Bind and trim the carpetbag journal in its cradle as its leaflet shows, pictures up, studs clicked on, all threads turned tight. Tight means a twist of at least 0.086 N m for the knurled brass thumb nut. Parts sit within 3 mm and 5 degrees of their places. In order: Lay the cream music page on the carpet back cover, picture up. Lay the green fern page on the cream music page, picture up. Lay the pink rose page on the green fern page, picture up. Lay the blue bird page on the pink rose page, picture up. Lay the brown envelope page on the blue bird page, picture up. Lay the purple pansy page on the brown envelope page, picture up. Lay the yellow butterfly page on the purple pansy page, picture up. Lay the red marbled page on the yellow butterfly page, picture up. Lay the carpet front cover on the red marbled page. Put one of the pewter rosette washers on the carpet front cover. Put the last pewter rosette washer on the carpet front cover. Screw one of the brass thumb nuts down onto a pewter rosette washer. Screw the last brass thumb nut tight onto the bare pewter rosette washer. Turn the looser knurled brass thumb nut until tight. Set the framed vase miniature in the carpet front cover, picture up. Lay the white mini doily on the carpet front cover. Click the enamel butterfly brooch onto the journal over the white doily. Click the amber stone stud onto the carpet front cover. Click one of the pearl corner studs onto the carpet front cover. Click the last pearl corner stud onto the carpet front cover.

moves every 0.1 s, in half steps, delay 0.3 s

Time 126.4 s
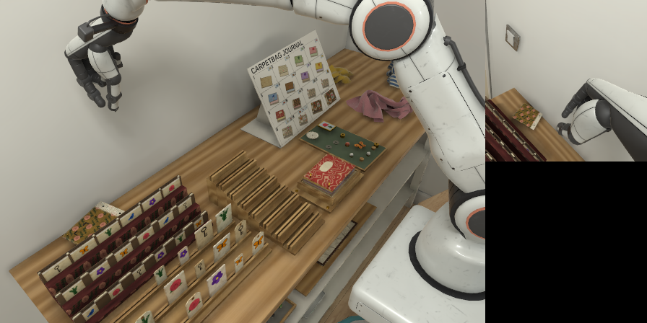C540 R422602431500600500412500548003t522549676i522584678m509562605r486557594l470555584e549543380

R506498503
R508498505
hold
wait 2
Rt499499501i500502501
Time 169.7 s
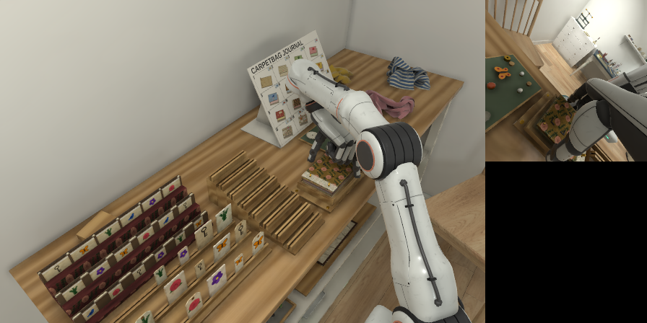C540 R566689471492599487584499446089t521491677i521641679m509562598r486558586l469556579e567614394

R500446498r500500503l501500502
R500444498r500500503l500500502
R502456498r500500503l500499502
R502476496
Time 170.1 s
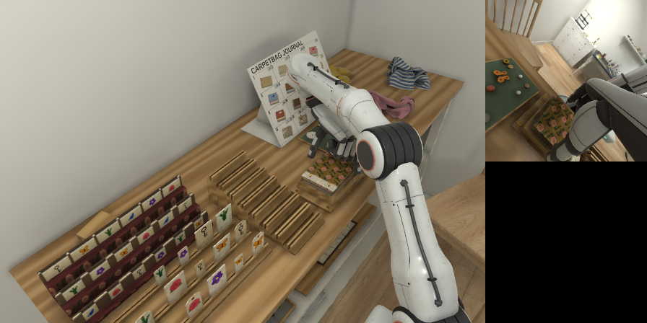C540 R566684471492599487584499446090t521491677i521642678m509562605r486558590l470556582e567614393

Rl501499501
hold
R500500498
hold
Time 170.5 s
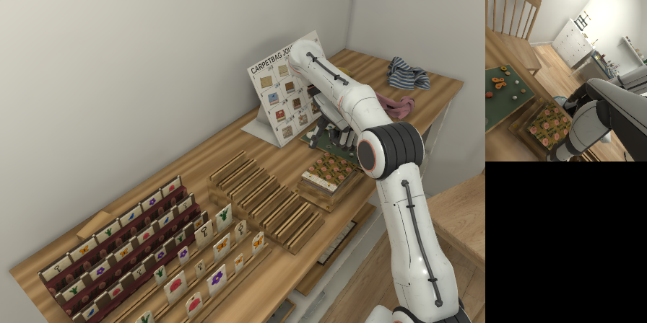C540 R566676471492599487584500446090t521491677i521642678m509562605r486557593l469556585e567614393

hold
hold
hold
R502496498
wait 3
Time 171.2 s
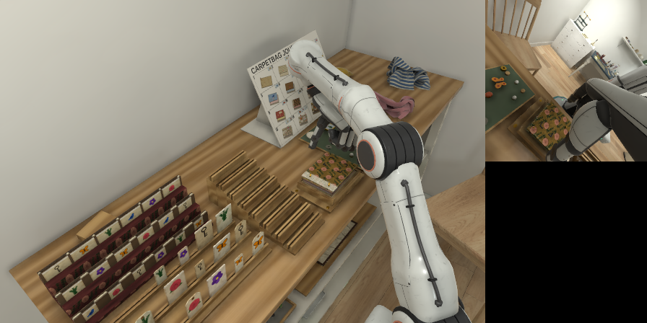C540 R566676471492599487584499446090t521491677i521642678m509562605r486557594l470555585e567614393

hold
Rt500498500i500502499
Rt500496499i500505498
Rt500495499i500507498
Rt500496499
Rt500497499
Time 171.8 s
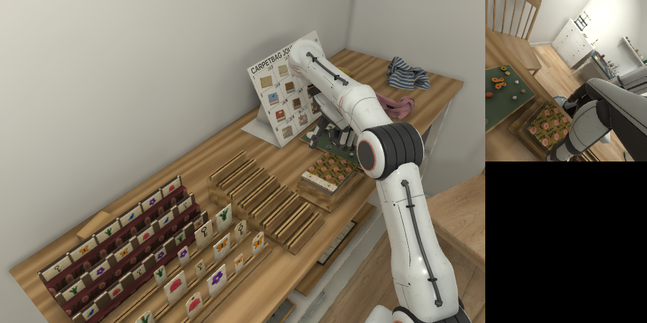C540 R566676471492599487584499446090t521490677i521641678m509562605r486557594l470555585e567614393

hold
hold
hold
hold
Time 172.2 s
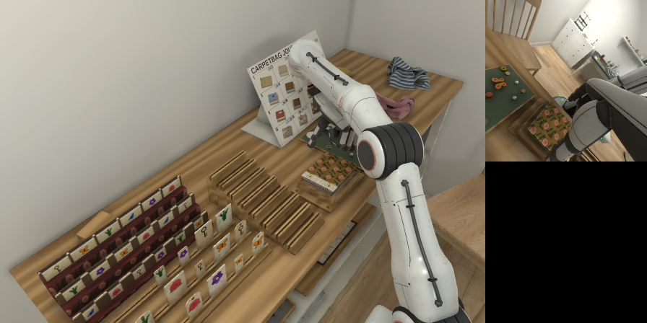C540 R566676471492599487584499446098t521485675i521647677m509562605r486557594l470555585e567614393

R499502510502496498500t500511502i500495502
R500508524502490498500t500516502i500489502
R498518542502484498500t500516501i500489501
R499526556506480499500t500511500i500489500
R499538574508472497500t500510499i500491499
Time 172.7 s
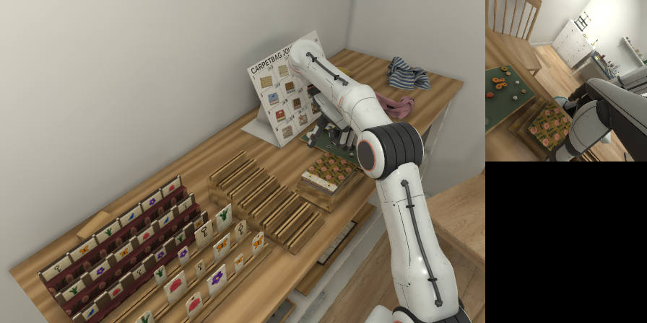C540 R566676472493599487585499447096t521487676i521646677m509562605r486557594l470555585e566614393

R497546590512468497500t500512500i500489500
R495550594514466499500t500513500i500489500
R495548590516468500500t500511499i500488500
R497540578514472499500t500509495i500489497
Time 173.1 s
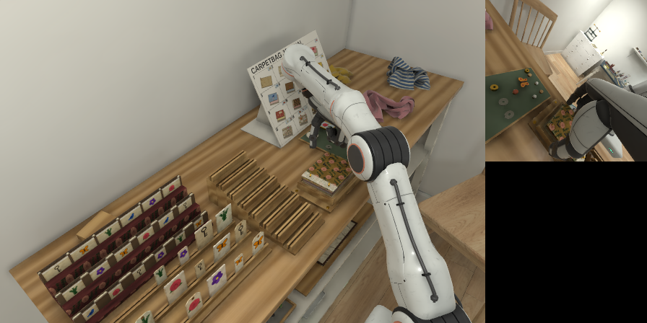C540 R566682484497599488592498461069t521505677i521630678m509562605r486557594l470555585e564622400

R496532562514478499500t500509489i500488489
R496522542512484501500t501509484i502488481
R496510524508492501500t500504491i502489483
R499502512506496501500t501504490i502490490
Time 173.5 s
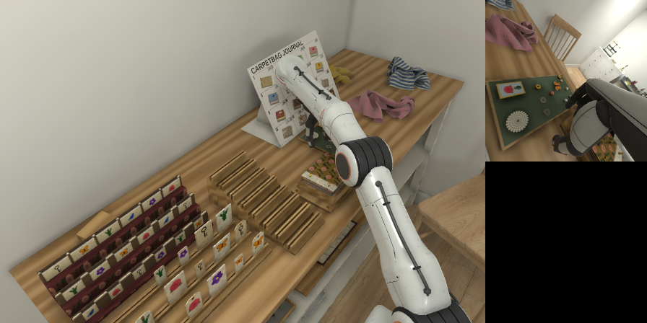C540 R566693503500600494599499483047t522521675i521615677m509562605r486557594l470555585e561634408

Rt501508493i501490497
Rt502512494i501494499
Ri501495500
Rt501506500i501495500
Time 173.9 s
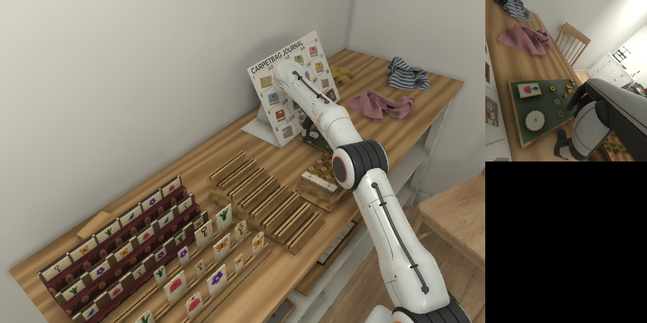C540 R565697510500600499600500491030t522529661i523599657m509562605r486557594l470555585e560636409

hold
R500498498t500501500i500497500
Rt500502500
hold
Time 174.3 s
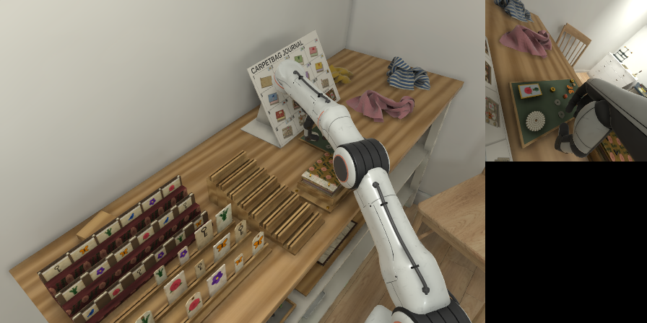C540 R565697510500600500600500491014t524541655i525591657m509562605r486557594l470555585e561635408

Rt500500499i500498499
Rt501503498i501495498m500500498r500500498l500501498
Rt500500499i500499500m500500501r500499500l500500499
Rt500502501i500501501m500500501r500500501
Rl500500501
hold
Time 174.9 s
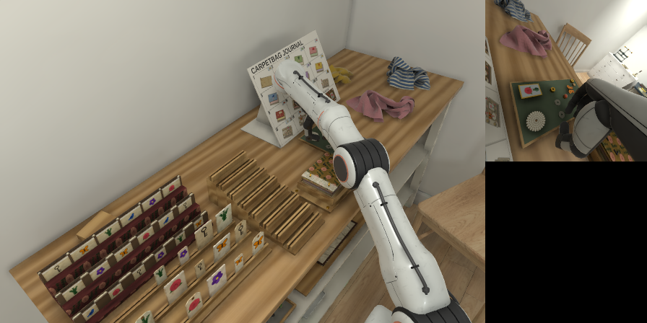C540 R565697510500600500600500491009t524544654i525587656m509562605r486557593l470555584e561635408

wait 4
R506502497
R512508497
R518514498
R522518498
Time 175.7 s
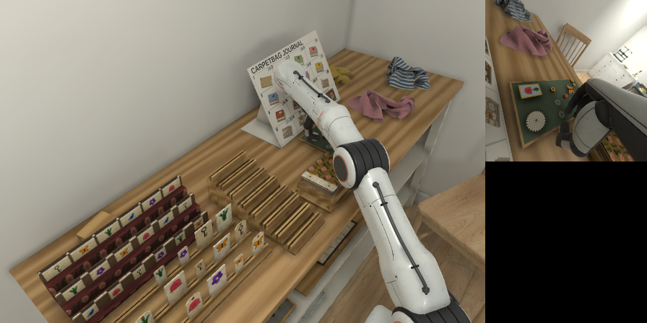C540 R565697510500600500600500491008t524545655i525588657m509562606r486557594l470556585e561635408

R518518498
R510514497
R504512496
R500512498
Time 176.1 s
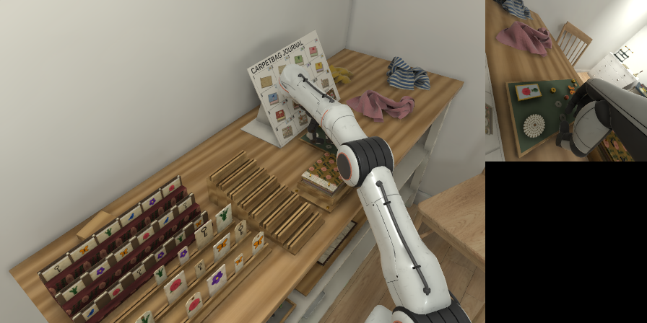C540 R569701510500600500600500491008t524545655i525588657m509562606r486557594l470556585e562634408

R500510498
R500506498
Ri499501500
hold
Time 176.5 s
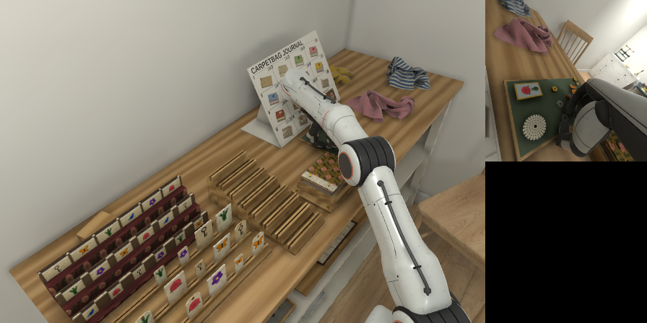C540 R570704510500600500600500491008t524545655i525588657m509562606r486557594l470556585e563633408

hold
R500500498
R500498498i499501501
Rt500499499
hold
R500498498
Ri499501501
Rt500503501i500498501
Rt500505501i500496501
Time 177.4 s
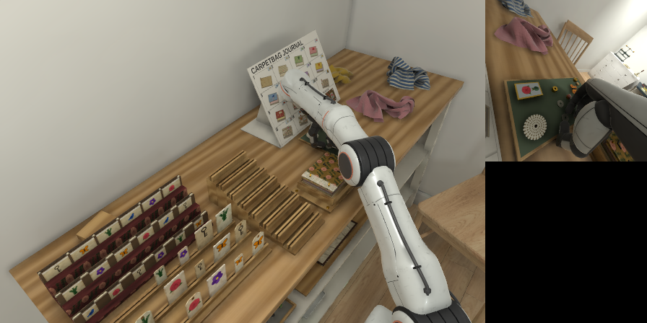C540 R570705510500600500600500491009t524545654i525588656m509562606r486557594l470556585e563633408

Ri500495500
Rt500504500i501494500
Rt500503500i501494500
Rt500498500i500499500
Rt500501498i500497498m500500498r500500498l501500499
Rt501502497i501496497m500499495r500500496l501500496
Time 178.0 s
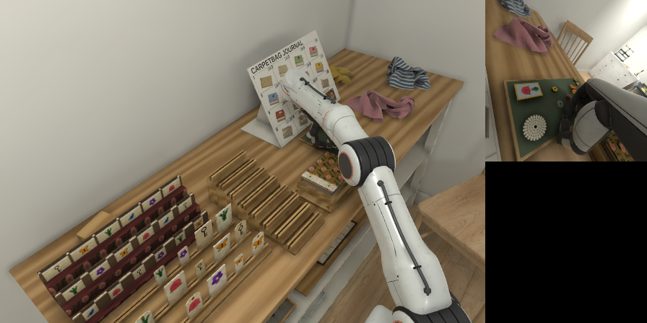C540 R570704510500600500600500491002t524550655i525584657m509562605r486557594l470556585e563633408

Rt501504498i501495498r500500496
R500494496m500500495r500500496l501501496
R500488496t500505499m500500495r500500496l501501496
R500480498t500504499i500497499r500500496
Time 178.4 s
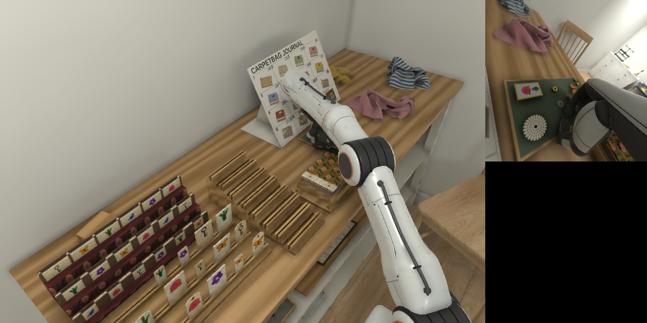C540 R570705510500600500600500491003t524548654i526583656m509562603r486557592l470556583e563633408

R500476498m500500496r499501496l500501497
R500480498t500503499m500501498
R500486498m500501500r499502499l499500500
R500492498l500500501
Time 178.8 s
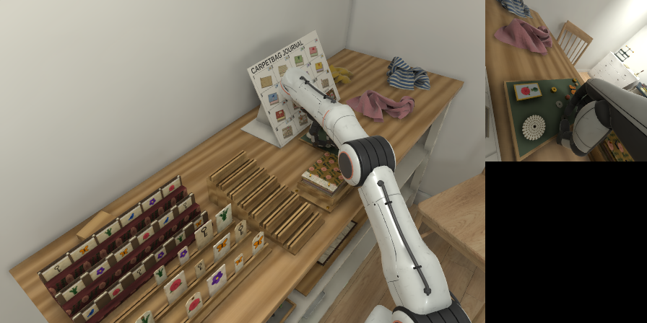C540 R570703510500600500600500491002t524548655i526583657m509561597r486557587l470557578e563633408

hold
hold
hold
hold
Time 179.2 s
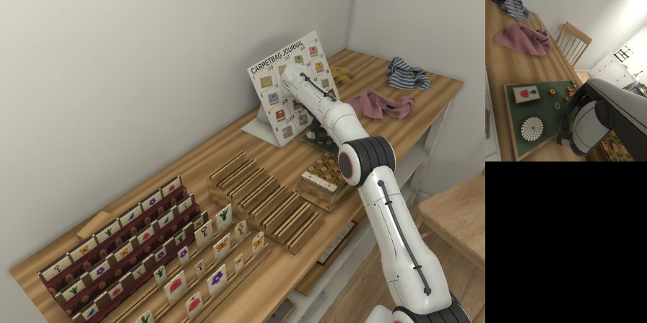C540 R570700510500600500600500491003t524549655i525583657m509562595r486559585l469557577e563633408

R499490494
R495482487502504500500
R488466475504508502500
R482454460504510502500
R472444441504514502500
R461442424504520502500
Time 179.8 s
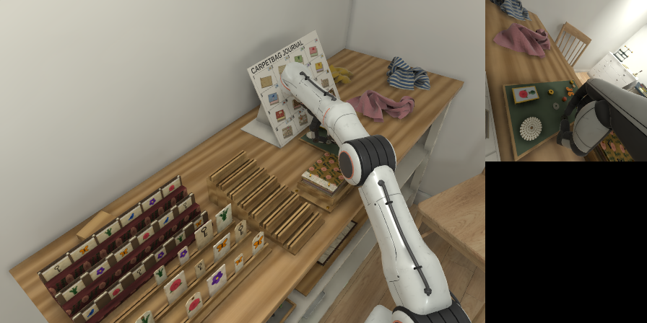C540 R570698509500600500599500490003t524549655i525583657m509562596r486559585l469558577e563632407

R452446409502524502500
R449458399500526500500
R448476393498526500500t501504498
R450490391494526499500i501496498m500500499r500500499l501500499
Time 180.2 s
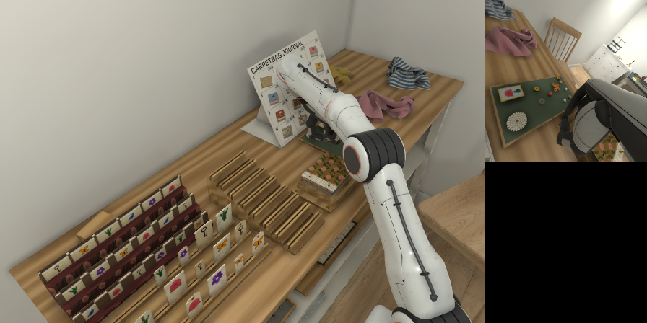C540 R563687498498600505598503479003t524549655i525583657m509562596r486559585l469558577e562620398

R454504395492526499500m500501498r500501498l501500498
R457514405490524499500t500505498m500501497r500501497
R467518425490520499500l500501498
R477518446492514499500m500500498r500501498
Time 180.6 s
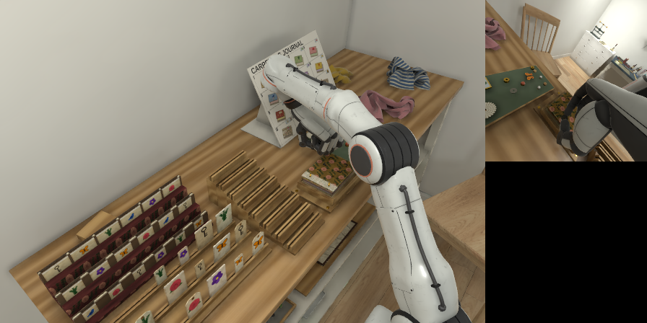C540 R552681476499600506592504461003t524549655i525583657m509562596r486559585l469558577e561609385

R485516466492508499500
R492510479494504501500t500504498
R497504490496502502500
Rt500503499i500497499m500500501r500500501l501499501
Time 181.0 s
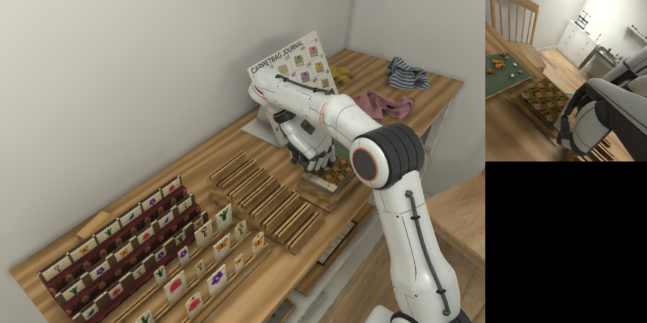C540 R544685459500600503585501448003t524549655i526583657m509563592r486560582l469559575e560605379

Rm500500503r500499502l501499502
Rr500499503
Rm500499503l501499502
hold
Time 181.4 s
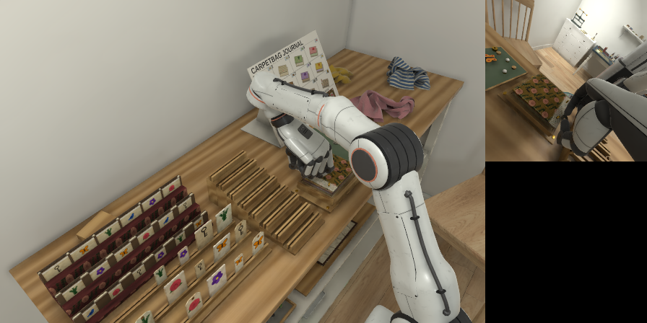C540 R543686457500600500584500446003t524549655i526583657m509563592r486560582l469559575e559606379

hold
R502500498
hold
hold
hold
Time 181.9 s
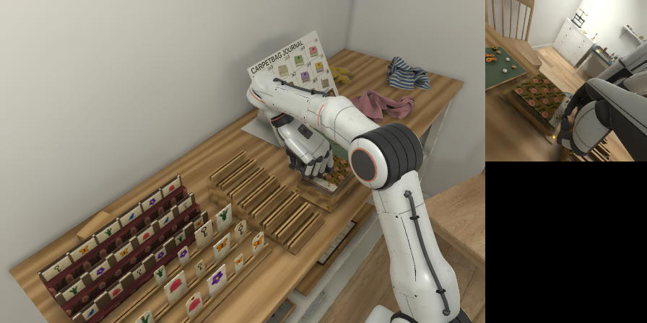C540 R543686457500600500584500446002t524549655i525583657m509562596r486559585l470557577e559606379

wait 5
R504498502
R508500505
R509502507
R511504509
R509502507
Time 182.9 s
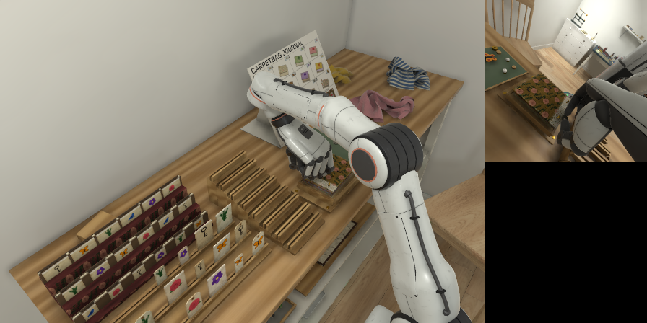C540 R543686457500600500584500446002t524549655i525583657m509562596r486559585l470557577e559606380

R506502503
hold
R500502498
R500504498
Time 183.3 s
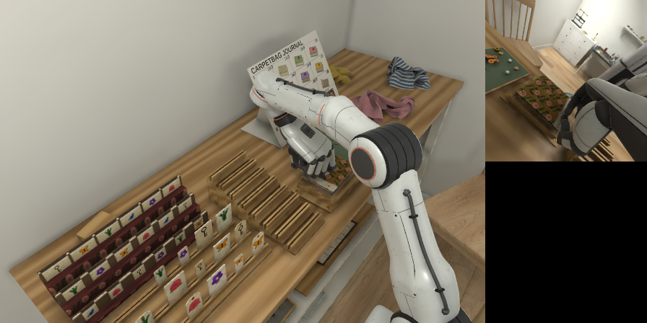C540 R545687459500600500584500446002t524549655i525583657m509562596r486559585l470557577e560607381

R500506498
R502508498
R502510498
R502508498
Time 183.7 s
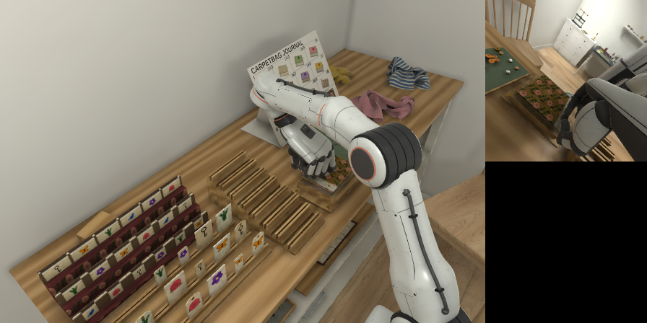C540 R545688459500600500584500446002t524549655i525583657m509562596r486559585l470557577e559607381

R500504498
R500502498
hold
hold
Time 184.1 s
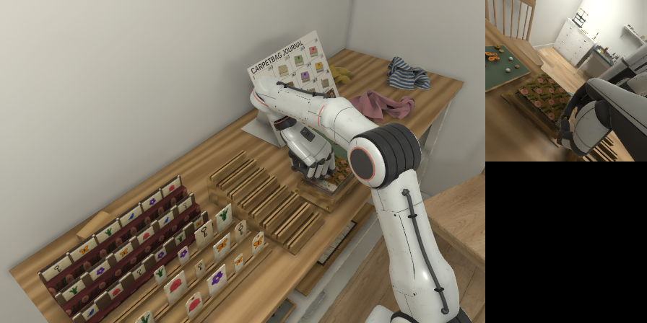C540 R545691459500600500584500446002t524549655i525583657m509562596r486559585l470557577e559607381

Rt500502499m500500501r500500501
Rt500501500i500499500r500500501
Rt500499500i500501500m500500499r500500499
Rt500498500i500502500m500500499r500500499
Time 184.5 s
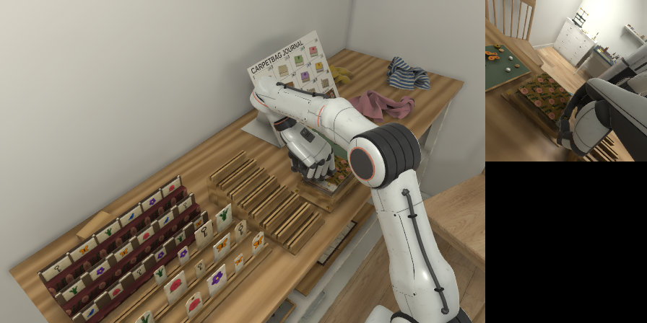C540 R545691459500600500584500446002t524549655i525583657m509562596r486559585l470557577e559607381

Rt500497500i500503500
Rt500497500i499503500
Rt500497500i499504500
Rt500499500i499504500
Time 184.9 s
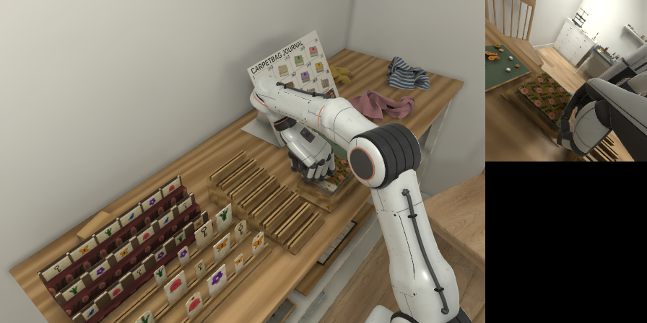C540 R545691459500600500584500446003t524548655i526583657m509562595r486559585l470557577e559607381

hold
hold
hold
Ri500501501
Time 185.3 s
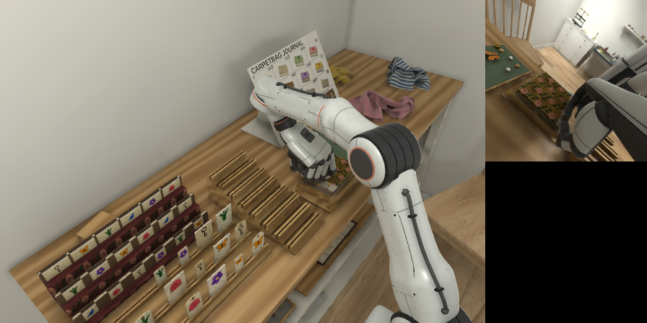C540 R545691459500600500584500446009t524544655i525587657m509562595r486559585l470557577e559607381

hold
R502496498
R502492498
R502484500m500500501r500500501
R505476507502498500500i500499500m500500505r500500503l500499502
R512470519502492500500i500499499m500500507r500499506l500498504
R521466534504484500500m499500507r500498506l501498504
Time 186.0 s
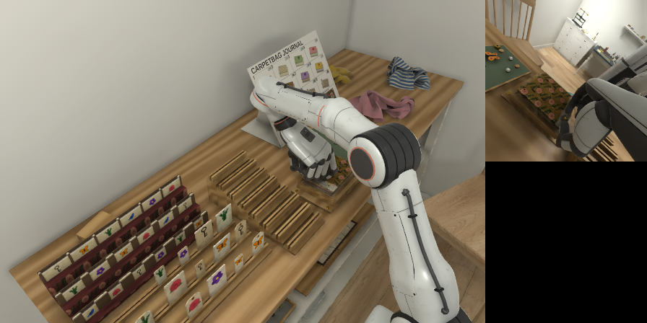C540 R545691459500600500584500446010t524545655i525589657m509562595r486559585l470557577e559607381

R533472555504476500500m499500503l500500502
R543478572506468501500m500500503r499500503l501500502
R550490587504462500500l500500502
R553500597504458500500l500500502
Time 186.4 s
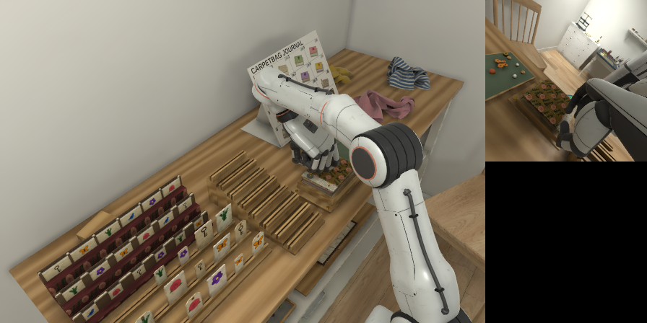C540 R548685463500600501588501452009t524545655i525588657m509561602r486558591l470555581e560607381

R553518601504458498500l500501502
R551528601502456498500
R547540597502458498500l501500501
R545548593502458498500
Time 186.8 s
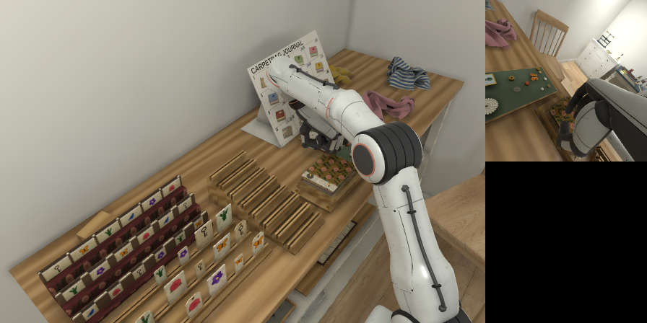C540 R558682482499600502597502477009t524545655i525589657m509561605r486557594l469555583e562610387

R537546576502464498500
R526536561502472500500
R518524542504482500500
R512516523504488498500
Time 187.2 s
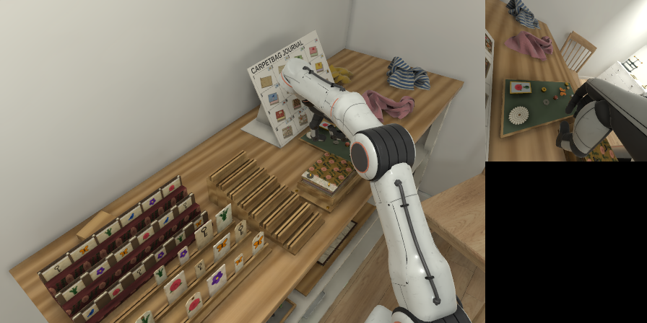C540 R569691504499600499600501510009t524545655i525589657m509561605r485558594l470555585e565618396

R505504509
R500500502
hold
hold
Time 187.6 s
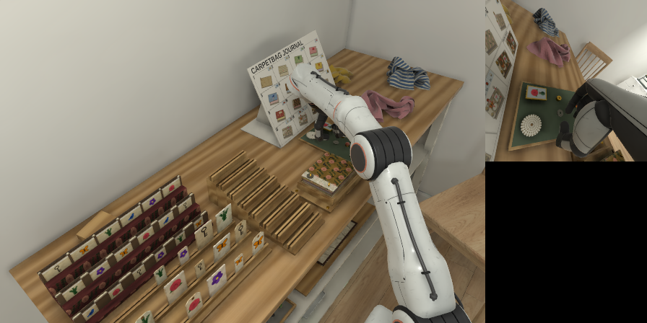C540 R574697513500600498597500525009t524545655i525589657m509561605r485558594l470555585e566622401

hold
hold
hold
R498498496
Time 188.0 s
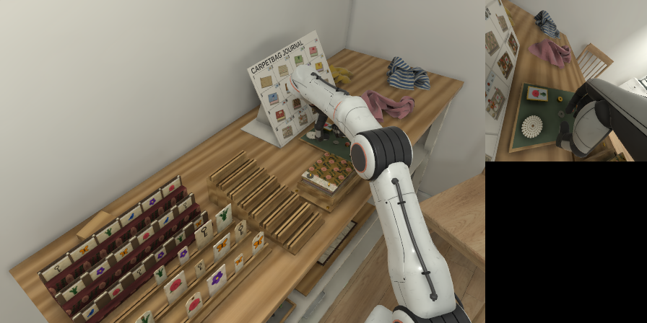C540 R574698514500600500597500525009t524545655i525589657m509561605r485558594l470555585e566622401

hold
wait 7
R506500501
R512506503
R518512506
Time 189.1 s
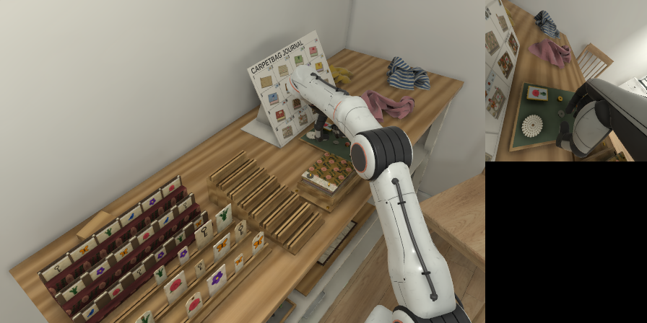C540 R573698514500600500597500525009t524545655i525589657m509561605r485558594l470555585e566622400

R519516508
R516516506
R510514501
R506512499
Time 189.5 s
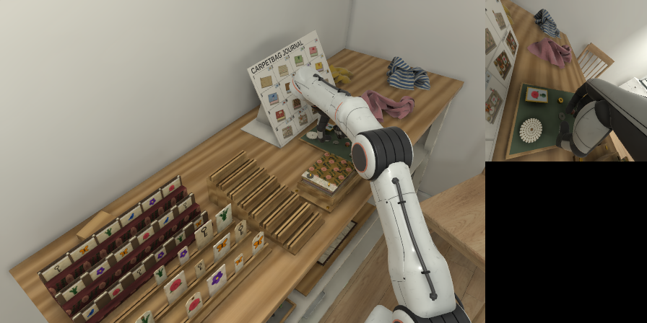C540 R576700515500600500597500525009t524545655i525589657m509561605r485558594l470555585e567622401

R502512498
R500510498
R500504498
R498502498
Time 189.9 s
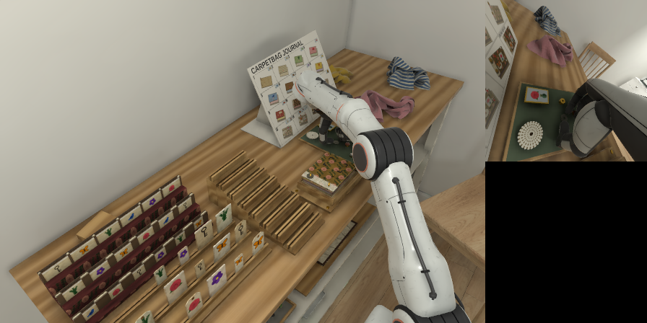C540 R578704516500600500597500525009t524545655i525589657m509561605r485558594l470555585e568623402

Rt501501499
hold
R500502498i500499501
hold
R500500498
R498498498
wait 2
